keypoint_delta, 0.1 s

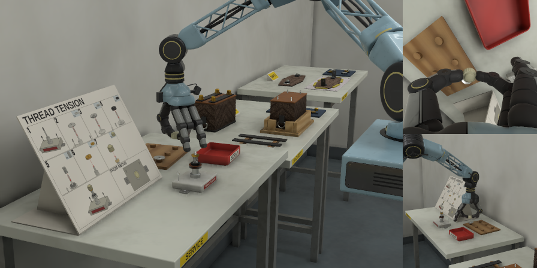R -77 498 1766, 2 100 0, 63 -1 -78, 23, tips 0 -25 157, 30 97 176, 0 21 159, -30 95 177. Camera 578, 0 27 96, 100 0 0

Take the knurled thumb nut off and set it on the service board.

R483525526511501490491501512t500506498i500500500m500490495r500500500
